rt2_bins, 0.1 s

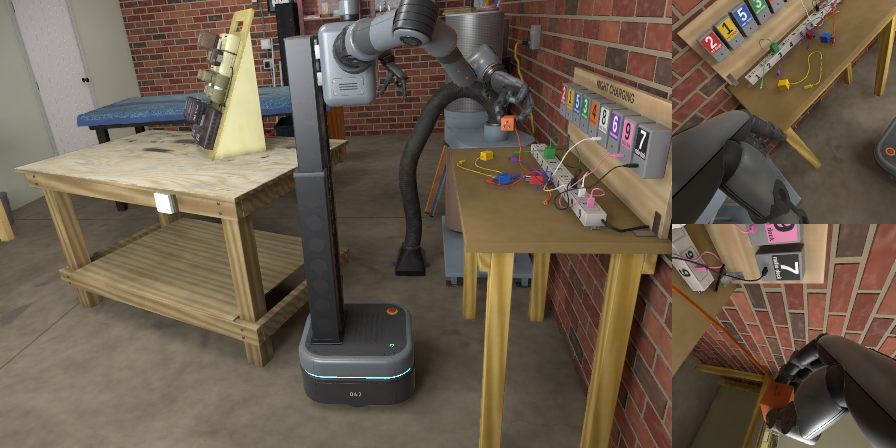R 484 -366 1163, -28 -72 -64, 92 -39 2, 25, tips 17 26 123, 25 67 125, 6 67 125, -14 43 57. L 181 521 1111, -21 -4 -98, -92 34 18, 71, tips 17 13 122, 29 -104 124, 6 -44 75, -13 -40 67. Base. Camera 194 -1668 1438, -13 91 -39, 99 11 -8

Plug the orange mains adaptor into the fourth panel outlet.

0 128 126 132 128 128 128 227 128 128 128 128 128 128 128 128 128 128 128 128 128 128 128 128 128 128 68 128 128 128 128 128 128 128 128 128 128 128 128 128 128 128
